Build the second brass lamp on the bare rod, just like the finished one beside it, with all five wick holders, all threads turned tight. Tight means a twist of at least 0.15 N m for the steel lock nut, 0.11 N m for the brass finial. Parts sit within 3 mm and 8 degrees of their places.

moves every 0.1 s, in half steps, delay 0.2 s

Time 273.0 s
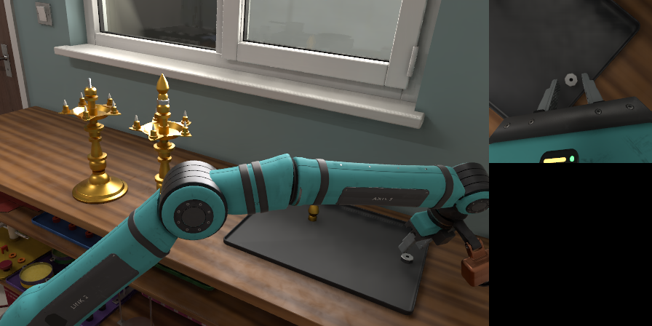C525 R610646452485591538593500538043

R494542501
R498528500498502498500
hold
R498502498
R498498498500500500460
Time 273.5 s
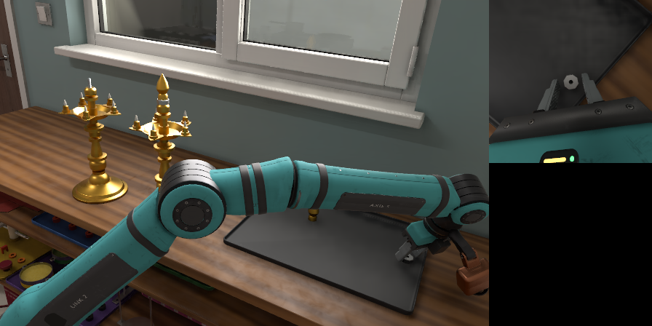C525 R609654452485592537593500537043

R498498498500500500460
R498498500500500500466
hold
hold
hold
R498478498
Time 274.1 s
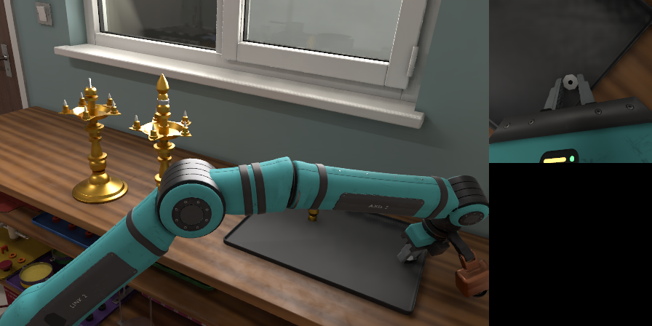C525 R609654452485592537593500537027

R496458499
R483432505
R465416512500502500500
R437408526502504500500
R413406536502506500500
R394412544500506500500
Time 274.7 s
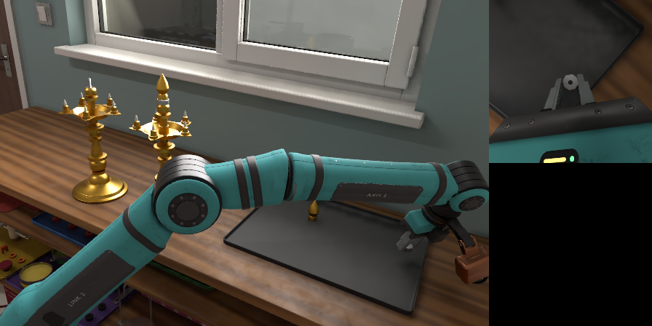C525 R605642454486592537593500536027

R386416548500506500500
R382422550500506500500
R380426551500508500500
R379426550500508500500
R378426551500508500500
